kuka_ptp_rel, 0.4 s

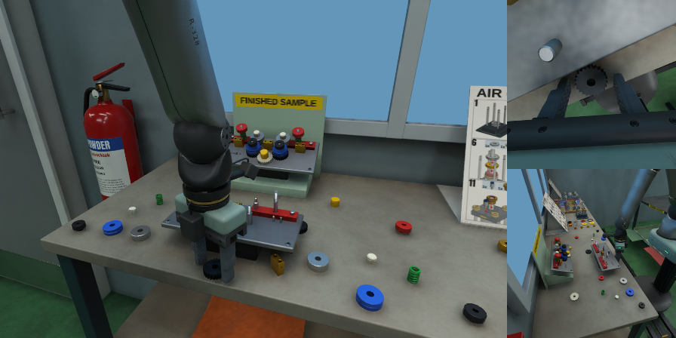R joints -12 31 -7 129 9 21 19, 421 41 16, -1 0 -100, -36 -93 1, 54. Torso joints 505. Base. Camera 92 -137 345, 87 29 -39, 31 -95 -1

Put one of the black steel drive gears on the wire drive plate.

PTP_REL {A1 0.06, A2 0.33, A3 0.07, A4 -0.07, A5 0.04, A6 -0.17, A7 -0.06}
GRIP(34.8)
